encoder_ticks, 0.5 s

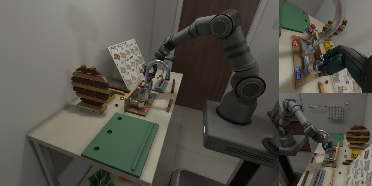R joints -3 28 -37 99 62 59 -101, 507 -114 143, 0 -1 -100, 79 62 -1, 15, tips 13 22 104, 21 49 105, 6 51 105. Torso joints 573. Base. Camera 303 693 493, 27 -83 -49, -94 -34 6
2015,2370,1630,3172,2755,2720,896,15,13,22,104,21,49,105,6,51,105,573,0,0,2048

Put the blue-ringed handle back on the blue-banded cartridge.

2026,2390,1644,3180,2778,2704,868,1,20,68,76,16,26,93,4,28,91,573,0,0,2048
